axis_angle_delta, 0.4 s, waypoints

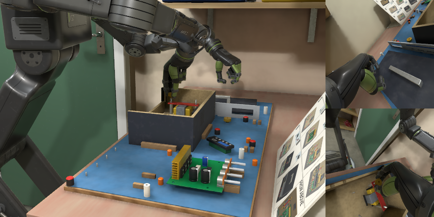R 389 23 105, -3 -3 -100, -47 89 -1, 16, tips 15 31 124, 24 62 125, 6 63 125, -10 42 56, -22 42 51. L 582 240 86, 13 -12 -98, -75 63 -17, 11, tips 18 -28 106, 18 -66 108, 6 -43 74, -10 -40 66, -22 -39 60. Base. Camera 500 -1087 390, -12 95 -29, 99 12 -1

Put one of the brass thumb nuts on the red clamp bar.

right position: -0.1 0.0 -0.9; rotation: -0.71 0.68 0.18 0.2; gripper: 0.1; thumb: 0.2 1.7 -0.5; index: -0.1 -0.8 -0.3; middle: 0.0 -0.9 -0.4; ring: 0.0 0.0 0.0; little: 0.1 -0.1 0.1
left position: 0.0 0.0 0.0; gripper: 1.1; thumb: 0.0 0.0 0.0; index: 0.0 0.1 0.0; middle: 0.0 0.0 0.0; ring: 0.0 0.0 0.0; little: 0.0 0.0 0.0
base: 0.0 0.0 0.0
